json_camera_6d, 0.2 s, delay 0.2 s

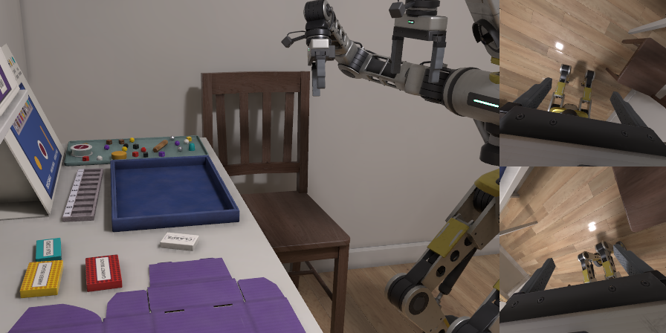R 186 -212 1503, 1 100 -4, 2 4 100, 110. L 357 -205 1209, -2 94 33, -44 -30 85, 110. Base. Camera 456, 2 -94 -33
{"right": {"position": [0.186, -0.212, 1.503], "rotation": [-1.000, 0.013, 0.017, 0.017, 0.039, 0.999], "gripper": 0.110}, "left": {"position": [0.357, -0.205, 1.209], "rotation": [-0.900, 0.122, -0.419, -0.435, -0.304, 0.847], "gripper": 0.110}, "base": [0.000, 0.000, 0.000]}

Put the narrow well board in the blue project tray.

{"right": {"position": [0.192, -0.197, 1.475], "rotation": [-0.994, 0.047, -0.096, -0.100, -0.094, 0.991], "gripper": 0.110}, "left": {"position": [0.357, -0.205, 1.209], "rotation": [-0.900, 0.122, -0.419, -0.435, -0.305, 0.847], "gripper": 0.110}, "base": [0.000, 0.000, 0.000]}
